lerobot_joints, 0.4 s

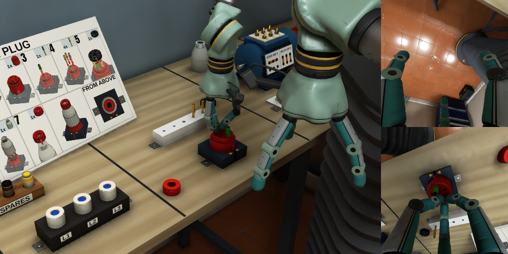R joints 99 31 -117 109 -113 79 -117, 460 -144 91, 0 0 -100, 99 -17 0, 6, tips 0 -10 146, 10 6 146, -10 5 146. L joints 108 62 -86 117 -120 131 -80, 402 316 305, 0 0 -100, 0 -100 0, 142, tips 0 82 147, 71 -41 147, -71 -41 147. Torso joints 429. Camera 613 891 729, -7 -85 -53, -100 7 2
{"right_j1.pos": 98.6, "right_j2.pos": 31.4, "right_j3.pos": -116.8, "right_j4.pos": 109.0, "right_j5.pos": -112.6, "right_j6.pos": 78.8, "right_j7.pos": -116.8, "right_grip.pos": 4, "right_thumb_x.pos": 0.0, "right_thumb_y.pos": -10.3, "right_thumb_z.pos": 146.2, "right_index_x.pos": 9.9, "right_index_y.pos": 5.8, "right_index_z.pos": 146.5, "right_middle_x.pos": -9.8, "right_middle_y.pos": 5.5, "right_middle_z.pos": 146.3, "left_j1.pos": 108.4, "left_j2.pos": 62.0, "left_j3.pos": -86.0, "left_j4.pos": 116.8, "left_j5.pos": -120.3, "left_j6.pos": 130.6, "left_j7.pos": -80.2, "left_grip.pos": 100, "left_thumb_x.pos": 0.0, "left_thumb_y.pos": 82.0, "left_thumb_z.pos": 146.6, "left_index_x.pos": 71.1, "left_index_y.pos": -41.0, "left_index_z.pos": 146.5, "left_middle_x.pos": -71.1, "left_middle_y.pos": -41.0, "left_middle_z.pos": 146.5, "t1.pos": 429.4}

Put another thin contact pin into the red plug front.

{"right_j1.pos": 98.9, "right_j2.pos": 31.5, "right_j3.pos": -116.7, "right_j4.pos": 109.1, "right_j5.pos": -112.3, "right_j6.pos": 79.1, "right_j7.pos": -117.1, "right_grip.pos": 8, "right_thumb_x.pos": 0.0, "right_thumb_y.pos": -15.0, "right_thumb_z.pos": 146.0, "right_index_x.pos": 12.7, "right_index_y.pos": 7.5, "right_index_z.pos": 146.1, "right_middle_x.pos": -12.9, "right_middle_y.pos": 7.6, "right_middle_z.pos": 146.1, "left_j1.pos": 108.4, "left_j2.pos": 62.0, "left_j3.pos": -86.0, "left_j4.pos": 116.8, "left_j5.pos": -120.3, "left_j6.pos": 130.6, "left_j7.pos": -80.2, "left_grip.pos": 100, "left_thumb_x.pos": 0.0, "left_thumb_y.pos": 82.0, "left_thumb_z.pos": 146.6, "left_index_x.pos": 71.1, "left_index_y.pos": -41.0, "left_index_z.pos": 146.5, "left_middle_x.pos": -71.1, "left_middle_y.pos": -41.0, "left_middle_z.pos": 146.5, "t1.pos": 429.4}
